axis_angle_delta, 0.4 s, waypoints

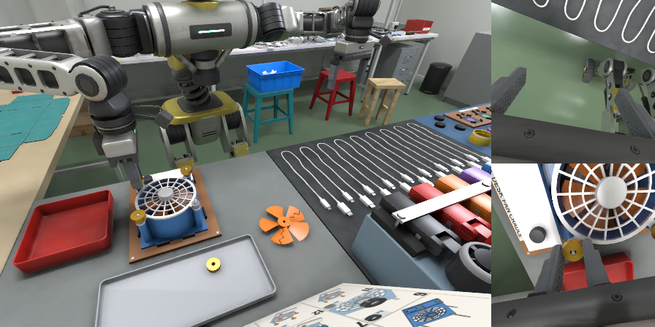R 342 -281 894, 0 0 -100, 99 -13 0, 24. L 266 381 972, 0 0 -100, 0 -100 0, 110. Base. Camera 789 -259 1223, -70 38 -60, 47 88 0

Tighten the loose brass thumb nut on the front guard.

right position: 0.0 0.0 0.0; rotation: 0.00 0.01 1.00 2.8; gripper: 3.9
left position: 0.0 0.0 0.0
base: 0.0 0.0 0.0
